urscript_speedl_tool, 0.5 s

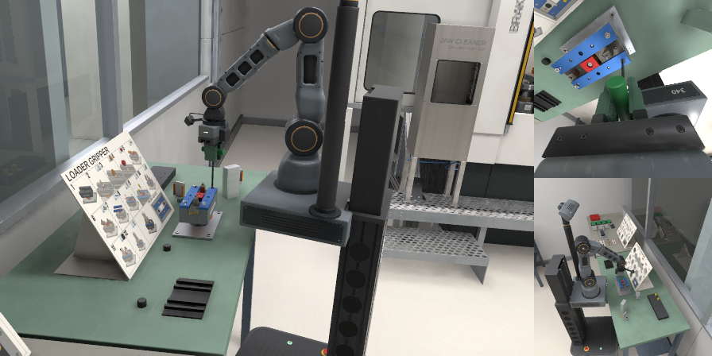R -139 449 1389, -1 100 0, 40 0 92, 17. Base. Camera 1516, 2 34 94, 100 -6 0

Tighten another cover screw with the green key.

speedl(in_tool([-0.001, 0.001, 0.000, -0.02, 0.00, 2.22]), a=5)
rq_move(255)
set_base([0.000, 0.000, 0.000])
